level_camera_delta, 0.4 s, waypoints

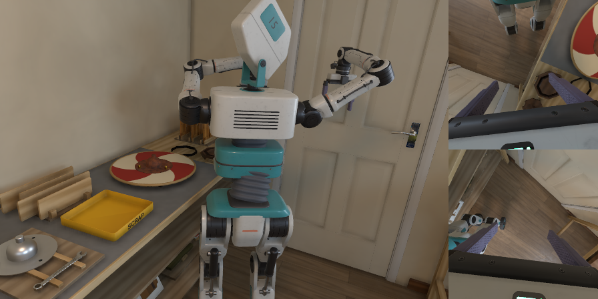R 576 325 1564, 0 100 0, 100 0 9, 128. L 155 375 1578, 0 100 0, -100 0 -9, 128. Base. Camera 684, 2 35 94, 100 -5 0

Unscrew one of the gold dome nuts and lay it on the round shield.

R499500502500500500500 L498500501500500500500 B500500601
